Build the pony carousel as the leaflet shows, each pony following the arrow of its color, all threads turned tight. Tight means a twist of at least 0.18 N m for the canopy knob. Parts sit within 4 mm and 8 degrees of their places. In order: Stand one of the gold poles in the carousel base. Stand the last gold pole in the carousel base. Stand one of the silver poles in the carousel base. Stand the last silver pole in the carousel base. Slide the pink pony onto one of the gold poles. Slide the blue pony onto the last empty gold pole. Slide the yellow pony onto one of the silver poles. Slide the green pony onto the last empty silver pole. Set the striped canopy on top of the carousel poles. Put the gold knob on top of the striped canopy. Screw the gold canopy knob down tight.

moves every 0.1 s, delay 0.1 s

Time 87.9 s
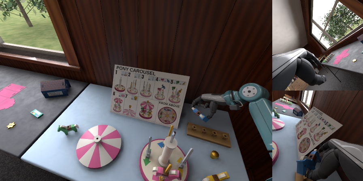C542 R575623345467593485457499590045t515507624i516589625m506544563e603598264 L356597259450576541558565451038t515480625i521426626m504426626e375531174 E478541

R463481498491528533500
R466485504494527532500
R472488508497524528500
R478492511500520524500e458520488
R484498510501515517500
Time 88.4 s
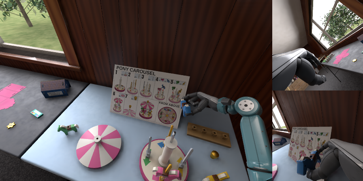C542 R556613347420560503504500600045t515507624i516589625m506544563e586611256 L356597259450576541558565451038t515480625i521426626m504426626e375531174 E478541

R490503508501509511500
R495504505500504505500
R498502502500502502500
hold
hold
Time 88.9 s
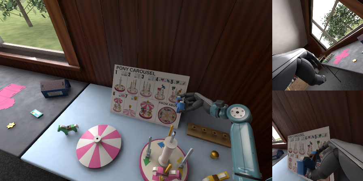C542 R552613350413548514516500599045t515507624i516589625m506544563e575615253 L356597259450576541558565451038t515480625i521426626m504426626e375530174 E478541

hold
B500501499
Rt502514500i500485500m500501499 B501503494
R500500500 B501506485
B502509475
B503513466
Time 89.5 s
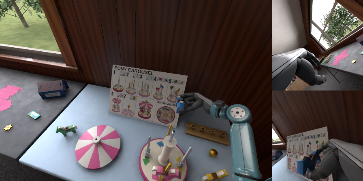C542 R552613350413548514516500599046t515506624i515588625m506545562e575615254 L356597259450576541558565451038t515480625i521426626m504426626e376530173 E478541

B504516457
B504519449
B505522442
B506525436
B506527431
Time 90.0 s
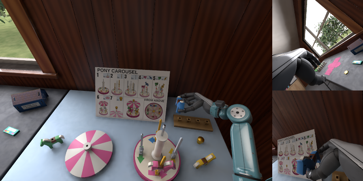C542 R552613350413548514516500599046t516506625i515588625m506545562e575615255 L356597259450576541558565451038t515480625i521426626m504426626e377531171 E478541

B507528426
B507529422
B508530420
Rt500515499 B508530419
B508530419
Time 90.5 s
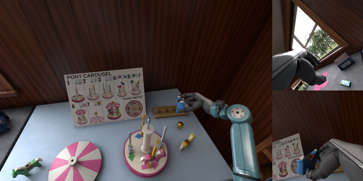C542 R552613350413548514516500599046t516506625i515588625m506545562e576615256 L356597259450576541558565451038t515480625i521426626m504426626e378531170 E478541

B507530421
B507530423
B507528426
B507526430
B506524436
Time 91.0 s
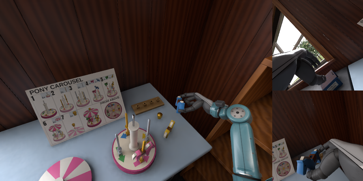C542 R552613350413548514516500599045t515507624i515589625m506545562e576615256 L356597259450576541558564451038t515480625i521426626m504426626e378531171 E478541

B505522443
B504519450
B504516457
B503513466
B502509475
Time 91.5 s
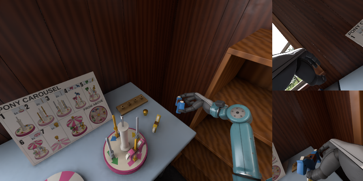C542 R552613350413548514516500599045t515507624i515589625m506545562e576615254 L356597259450576541558565451038t515480625i521426626m504426626e376531172 E478541

B501506485
hold
hold
hold
hold
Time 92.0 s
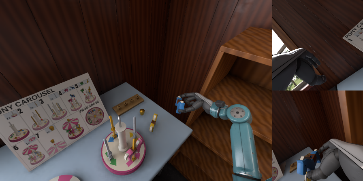C542 R552613350413548514516500599045t515507624i515589625m506545562e575615253 L356597259450576541558565451038t515480625i521426626m504426626e375530174 E478541

hold
R499510500e505499495
R499523499e508498490
R500541499e502500489
R499553499500499500500e503499490
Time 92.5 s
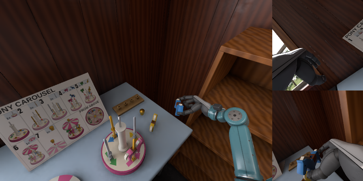C542 R552619350413548514516500599045t515507624i515589625m506545562e577615251 L356597259450576541558565451038t515480625i521426626m504426626e375530174 E478541

R498556499e501500494
R499550499t500514499i502485500
R500537499
R500524499
R499511500
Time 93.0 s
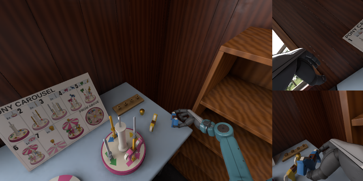C542 R552643350413548513515500599046t514507624i516589626m506545562e576615249 L356597259450576541558565451038t515480625i521426626m504426626e375530174 E478541

R499504500
R500500500
hold
hold
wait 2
R500502500
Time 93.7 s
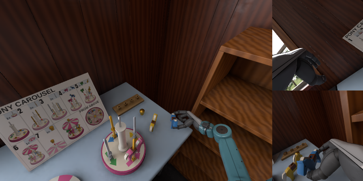C542 R551645350413548513515500599046t514507624i516589626m506545562e575615250 L356597259450576541558565451038t515480625i521426626m504426626e375530174 E478541

R500505500
R500506500e504499501
R500506500e506498501
R501506500t502514500i500485500e505498501
R500506500e503499501
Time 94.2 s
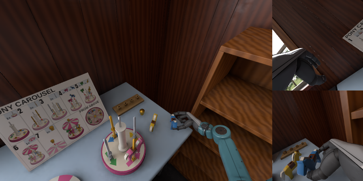C542 R551648350413548513515500599046t514507624i516589626m506545562e576615250 L356597259450576541558565451038t515480625i521426626m504426626e375531174 E478541

R500506500e503499501
R500506500
R501505500
R500505500
R500506500499500500500
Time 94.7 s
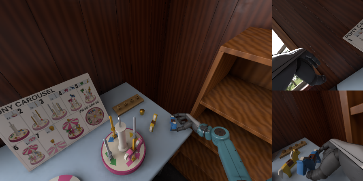C542 R552651350413548513515500599046t515506624i515588626m506545562e577615250 L356597259450576541558565451038t515480625i521426626m504426626e375531174 E478541

R500506500
R501506500
R500506499
R500504499
R500502500
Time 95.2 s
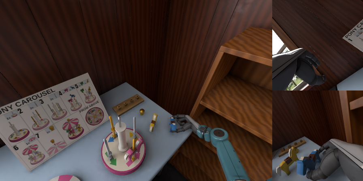C542 R551654349413548513515501599046t515506624i515588626m506545562e577615251 L356597259450576541558565451038t515480625i521426626m504426626e375531174 E478541

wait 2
Rt500511500i500490500
Rt500503500i500497500
Rt500499500i500501500
Rt500499500i500501500
Rt500498500i500502500
Rt500498500i500502500
Rt500493500i500506500m500499502
Rt500491500i500508500m500499506
hold
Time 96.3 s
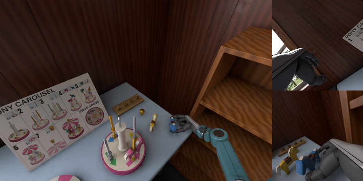C542 R552654349413548513515501599055t516499624i516595626m506545564e576615252 L356597259450576541558565451038t515480625i521426626m504426626e375531174 E478541

Rm500500506
Rm500500506
Rm500499505
R501500500
Rm500500502
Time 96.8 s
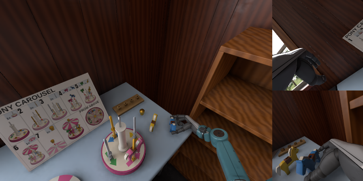C542 R552654350413548513515501599062t515494624i516599626m506543573e576615252 L356597259450576541558565451038t515480625i521426626m504426626e375531174 E478541

Rm500500501
hold
R502499500
R507495499
R514492498
R520489497
R521488498
